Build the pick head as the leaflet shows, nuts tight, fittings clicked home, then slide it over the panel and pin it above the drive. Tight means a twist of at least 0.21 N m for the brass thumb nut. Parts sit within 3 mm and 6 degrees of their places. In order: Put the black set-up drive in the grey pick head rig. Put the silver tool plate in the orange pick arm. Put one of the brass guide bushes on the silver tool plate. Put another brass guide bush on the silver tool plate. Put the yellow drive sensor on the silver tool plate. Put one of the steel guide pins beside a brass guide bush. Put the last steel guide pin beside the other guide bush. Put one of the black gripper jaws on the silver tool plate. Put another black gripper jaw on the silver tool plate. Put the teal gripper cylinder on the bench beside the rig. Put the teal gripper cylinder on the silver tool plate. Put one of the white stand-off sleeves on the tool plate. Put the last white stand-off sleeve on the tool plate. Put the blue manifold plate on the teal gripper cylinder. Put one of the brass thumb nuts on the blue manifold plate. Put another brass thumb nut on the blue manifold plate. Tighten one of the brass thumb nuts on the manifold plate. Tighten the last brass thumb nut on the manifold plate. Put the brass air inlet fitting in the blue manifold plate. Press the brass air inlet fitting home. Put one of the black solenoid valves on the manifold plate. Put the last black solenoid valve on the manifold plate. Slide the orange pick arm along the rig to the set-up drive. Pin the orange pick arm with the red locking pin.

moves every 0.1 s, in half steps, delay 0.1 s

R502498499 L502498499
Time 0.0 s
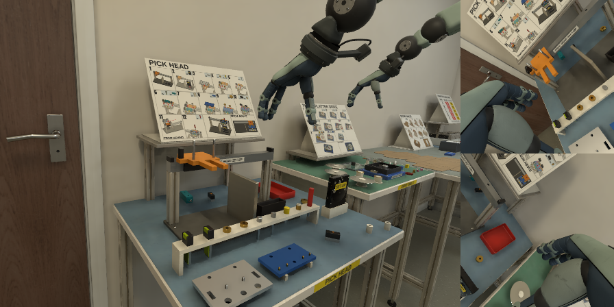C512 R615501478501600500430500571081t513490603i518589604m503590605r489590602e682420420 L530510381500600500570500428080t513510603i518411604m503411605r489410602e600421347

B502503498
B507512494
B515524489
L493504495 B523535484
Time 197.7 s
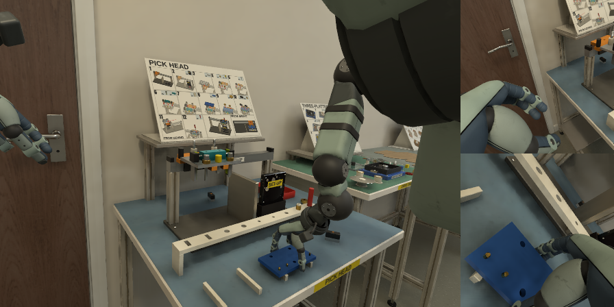C512 R540596397501600500441501581072t513498604i520582606m505582605r492533555e570486402 L436524341547582533558499418030t512482604i520439605m506439605r491466555e470446264

Rt500501500i500496500m500496500
Rt500503501i500501500m500499500
Rt500514501i500496501m500495500r500501499
Rt501526499i499491501m500490499r500500498
Rt502533497i499485501m500485499r500500497
hold
R502488499i499484501m499484499r500500498
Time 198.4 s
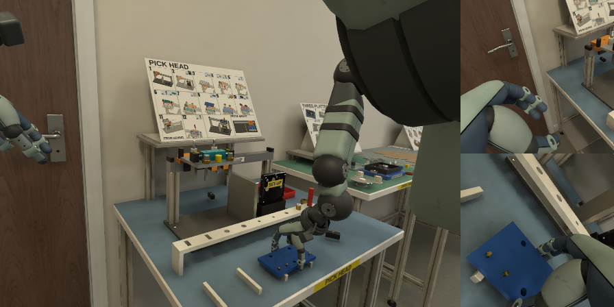C512 R540596397501600500441501581066t513502605i520581606m506580605r492534553e570486402 L436524341547582533558499418030t512482604i520439605m506439605r491466555e470446264

R500468500r500500498
R493442500r500500498
R481416499
R467404499t501530497r500500498e510422489
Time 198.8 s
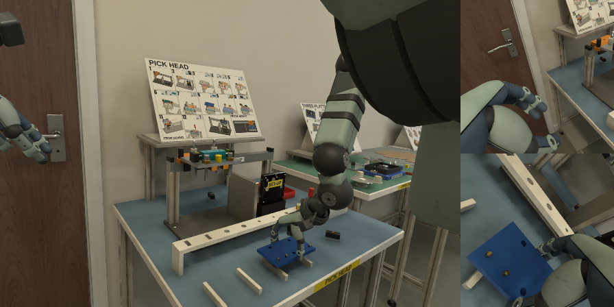C512 R539588397501600500441501581066t513502605i520581606m505580605r492534551e570481402 L436524341547582533558499418030t512482604i520439605m506439605r491466555e470446264

R454402501
R445404504
R441404509m500484499r500501498
R440408512
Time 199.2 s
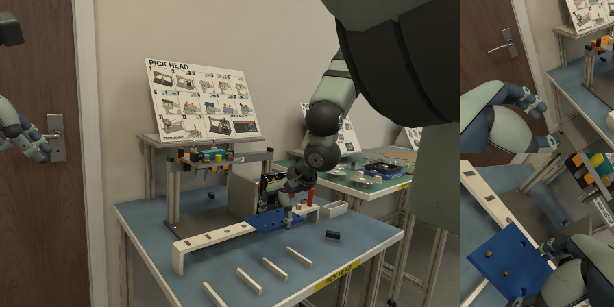C512 R529568398501600500441500581066t513502605i520580606m505580605r492534549e572464398 L436524341547582533558499418030t512482604i520439605m506439605r491466555e470446264

R441410518
R440410524
R441412530t500530497r499501499
R441414537
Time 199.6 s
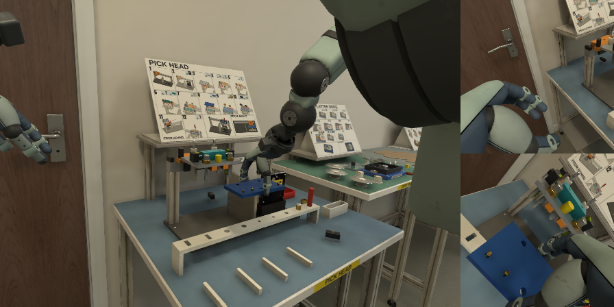C512 R516550402501600500441501581066t513502605i520580606m505580605r492535548e575452393 L436524341547582533558499418030t512482604i520439605m506439605r491466555e470446264

R441418546501498502500
R441424553
R441434562
R441446569
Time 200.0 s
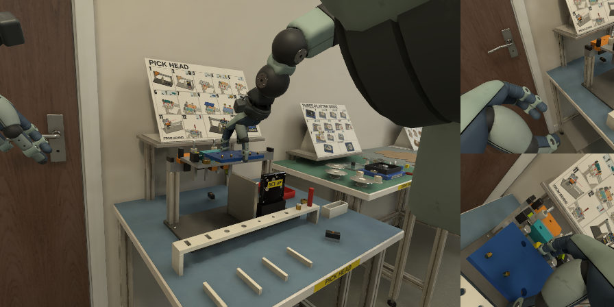C512 R503534412501600500441500580066t512502605i520580606m505581605r491536547e576447390 L436524341547582533558499418030t512482604i520439605m506439605r491466555e470446264

R440460576
R447476575
R456488567
R468498553
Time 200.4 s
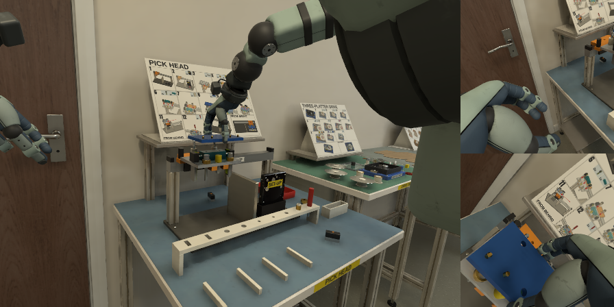C512 R489527429501600499440501580066t512502605i520580606m505581605r491536547e567454388 L436525341547582533558499418030t512482604i520439605m506439605r491466555e470446264

R482506533
R491506517
hold
hold
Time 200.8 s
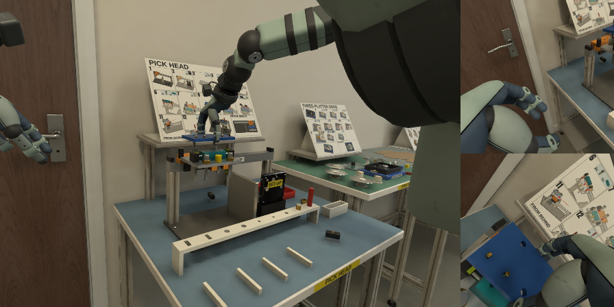C512 R486529433500600500440501580066t512502605i520580606m505581605r491536547e564459388 L436524341547582533558499418030t512482604i520439605m506439605r491466555e470446264

hold
hold
R505498501
hold
R507498500
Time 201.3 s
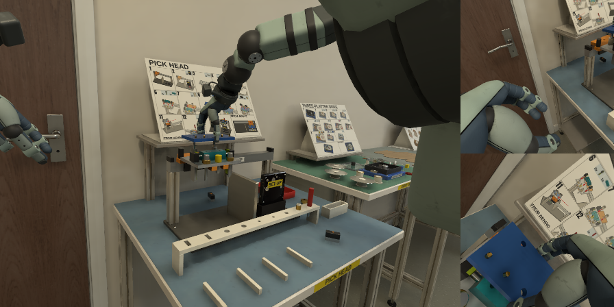C512 R486529433500600500440500580066t512502605i520580606m505581605r491536547e564459388 L436524341547582533558499418030t512482604i520439605m506439605r491466555e470446264

hold
hold
hold
hold
R503500498499502498500
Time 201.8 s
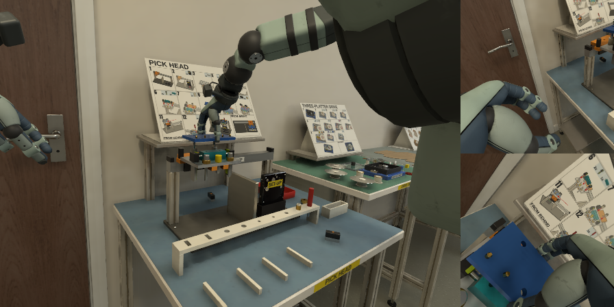C512 R486529434500600500440500580066t512502605i520580606m505581605r491536547e564459388 L436524341547582533558499418030t512482604i520439605m506439605r491466555e470446264

R502502496
R502502496t502530497r500501500
R504502495
R504502495
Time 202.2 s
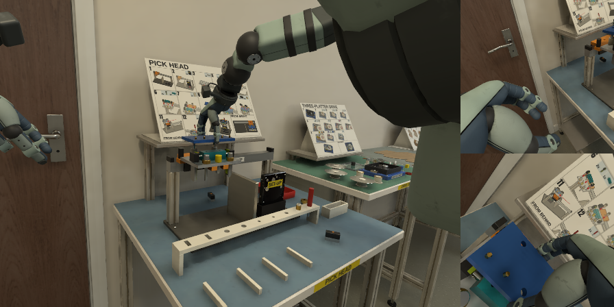C512 R486530433501600499441501581066t512502605i520580606m505581605r491536547e563460388 L436525341547582533558499418030t512482604i520439605m506439605r491466555e470446264

R503502498
R504502500
R504502500
R503504498
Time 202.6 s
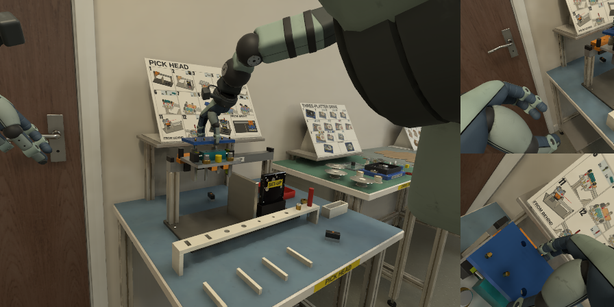C512 R486531433501600499441501581066t512502605i520580606m505581605r491536547e563460388 L436524341547582533558499418030t512482604i520439605m506439605r491466555e470446264

R503506498
R505508497
R506508499
R504508500
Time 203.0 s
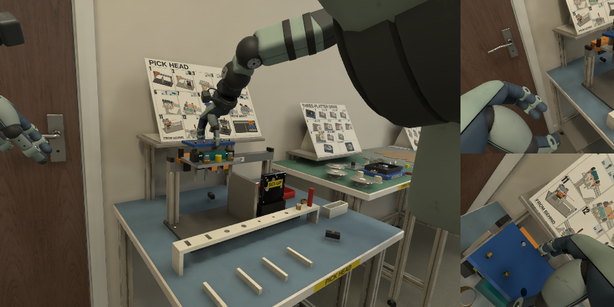C512 R486532433501600499441501581066t512502605i520581606m505581605r491536547e563461388 L436524341547582533558499418030t512482604i520439605m506439605r491466555e470446264

R504508500
R503508498
R503506498
R504506500
